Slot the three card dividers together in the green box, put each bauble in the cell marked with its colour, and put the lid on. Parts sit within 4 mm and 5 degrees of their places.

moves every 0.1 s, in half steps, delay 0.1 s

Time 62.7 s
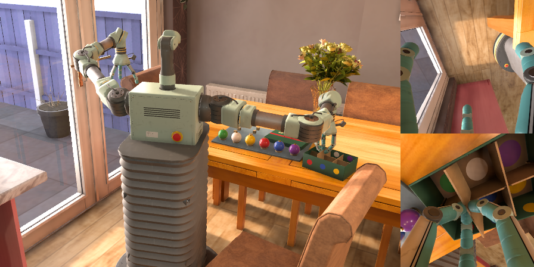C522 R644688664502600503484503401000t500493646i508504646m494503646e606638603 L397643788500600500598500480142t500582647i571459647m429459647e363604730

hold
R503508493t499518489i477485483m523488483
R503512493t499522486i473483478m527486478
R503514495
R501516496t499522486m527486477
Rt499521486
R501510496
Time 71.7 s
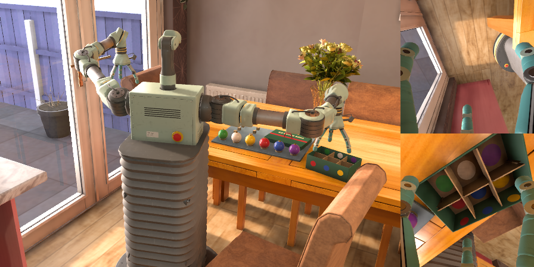C522 R650680659503600496478497403142t500418647i571541647m429541647e607633604 L397643788500600500598500480142t500582647i571459647m429459647e363604730

R422496550500498500500i490494500m510494500
R401494565t500507499i491495499m509495499
R384494574502498502500t500506500i491495500m510494500
R379494577t500505500i490495500m510494500
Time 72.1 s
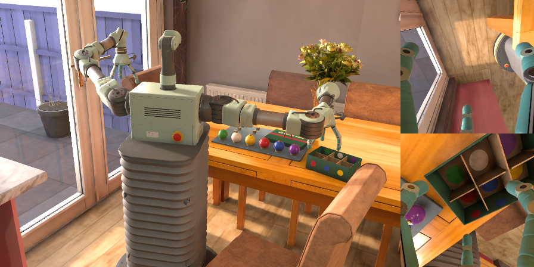C522 R638680667504600496478497402118t500433647i558533647m442533647e608635606 L397643788500600500598500480142t500582647i571459647m429459647e363603730

R377494577502498502500t500506500i490494500m511494500e516504550
R377494577t500507500i490494500m510494500e520502559
R377494577500498502500t500507500i490494500m510494500
R377494577t500508500i490494499m510494498
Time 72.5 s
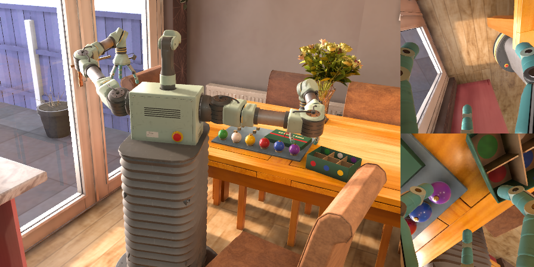C522 R618679680503600497479498402094t500440647i546527647m455526647e611635614 L397643788500600500598500480142t500582647i571459647m429459647e363604730

R376494576501498504500t500508500i490494495m510494494
R377494577t500509499i490494491m510494490
R377494577503498504500t500508500i488493487m511493488
R377494577t500511495i490494490m510494491
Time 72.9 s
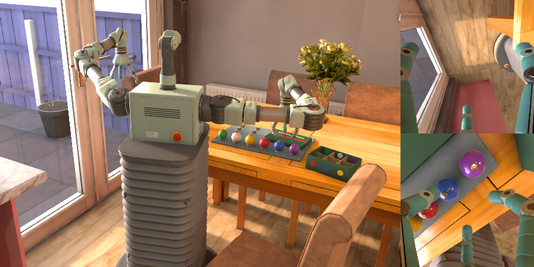C522 R599679693502600497480498402068t500450646i533519641m467519639e614632629 L397643788500600500598500480142t500582647i571459647m429459647e363604730

R377494577502498502500t500512492i490494494m510494495
R377494577t500512489i491495498m509495498e497470637
R377496577502498502500t500513490i489494500m510494500e487468641
R377494577t500510494i496498500m505498500e478470645
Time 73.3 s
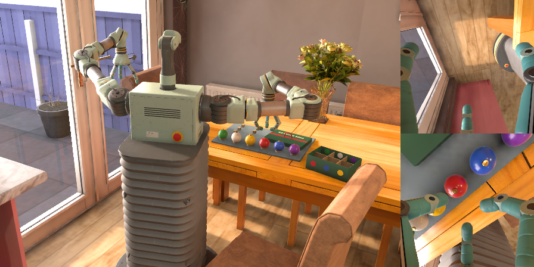C522 R579678706502600498481499402040t500465637i522512633m479512633e614627650 L397643788500600500598500480142t500582647i571459647m429459647e363603730

R379496577t500508497i495497500m504498500
R379494577501498504500t500505499m503499500
R377496577t500504500
R379498577t500504500
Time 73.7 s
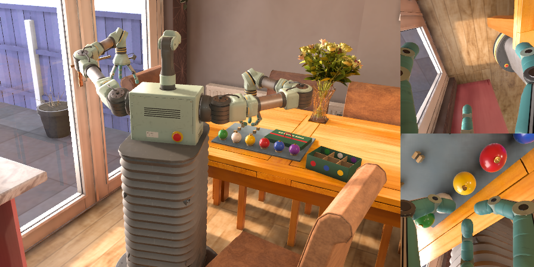C522 R560678719501600499482499402025t500475633i516509633m484509633e608624674 L397643788500600500598500480142t500582647i571459647m429459647e363604730

R380512575502498502500t500507500
R388526571502498502500
R405536558t500501499i498499499m501499499
R431536542t500502498i495497497m505497497
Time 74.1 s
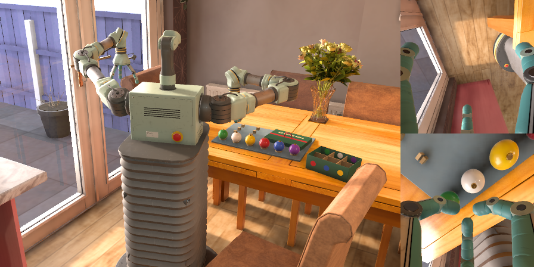C522 R541680731501600499483499401019t500481633i515509633m485509633e597625694 L397643788500600500598500480142t500582647i571459647m429459647e363604730

R458526523t500502500i499500500m500499500
R482514510502500502500i501501501m499500501
Rt500501501 L501496496
hold
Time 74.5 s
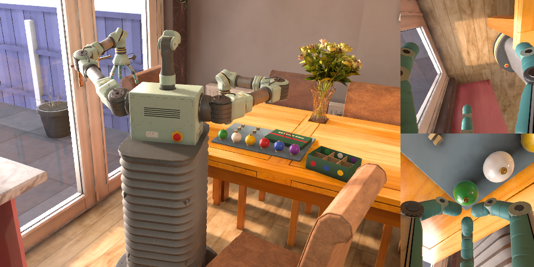C522 R534684736500600499484499401016t500483632i514508632m486508632e594627699 L397643788500600500598500480142t500582647i571459647m429459647e363604730

Rm499501500
hold
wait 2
R504498497
hold
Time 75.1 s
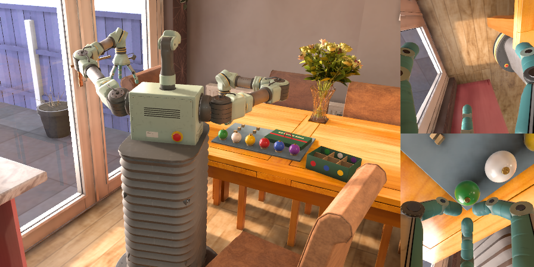C522 R534685736500600500484500401018t500483633i514509633m485509633e594628699 L397643788500600500598500480142t500582647i571459647m429459647e363604730

hold
hold
hold
R500512498
R500526498
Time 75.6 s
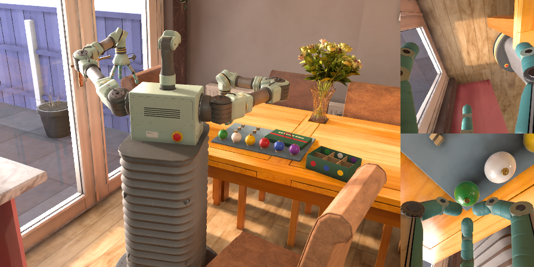C522 R534685736500600500484500401018t500483633i514509633m485509633e594628699 L397643788500600500598500480142t500582647i571459647m429459647e363604730

R500538498
R500540498
R500534498
R500526498
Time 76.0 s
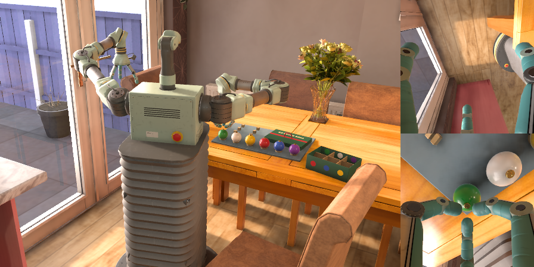C522 R534691736500600500484500401018t500483633i514509633m485509633e594632699 L397643788500600500598500480142t500582647i571459647m429459647e363604730

R502516498
hold
hold
Rt500504500i496498500m504498500
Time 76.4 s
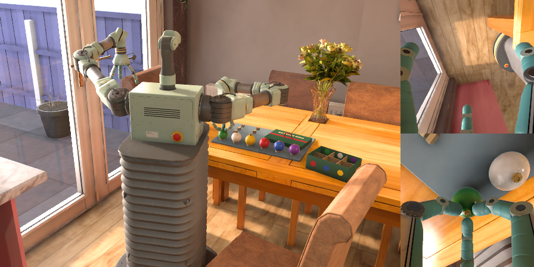C522 R534694736500600500484500401018t500483633i514509633m485509633e594633699 L397643788500600500598500480142t500582647i571459647m429459647e363604730

Rt500505500i496497500
Rt500505500i496497500m504497500
Rt500504500i495497500m505497500
Rt500504500i495497500
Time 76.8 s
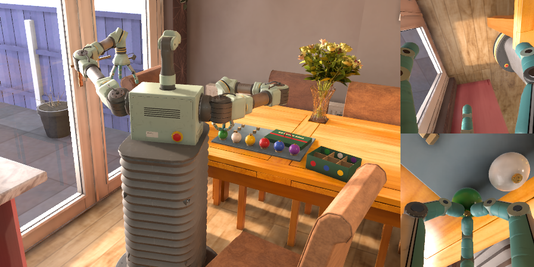C522 R534693736500600500484500401009t500488632i511507633m489506633e594633699 L397643788500600500598500480142t500582647i571459647m429459647e363604730

R500500498t500504500m505497500
Rt500500499i499499499m501499499
Rt500502498i496498497m504498497
Rt500503497i495497495m505497495
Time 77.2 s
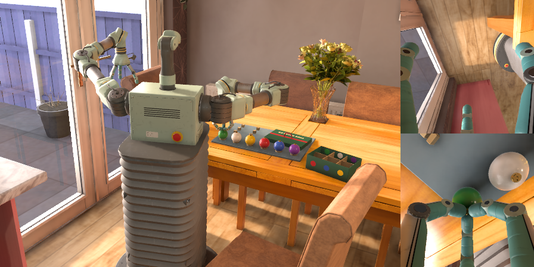C522 R534693736500600500484500401006t500489633i510506633m490505633e594633699 L397643788500600500598500480142t500582647i571459647m429459647e363604730

Ri495497497
Rm505498497
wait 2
R500484498
R500462498
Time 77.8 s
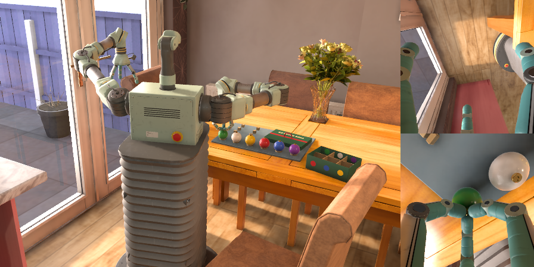C522 R534693736500600500484500401005t500489632i509505633m491505632e594633699 L397643788500600500598500480142t500582647i571459647m429459647e363604730

R502424498
R507396493m503497498
R531384480500498500500t500502499i497498498m502498499
R558394464
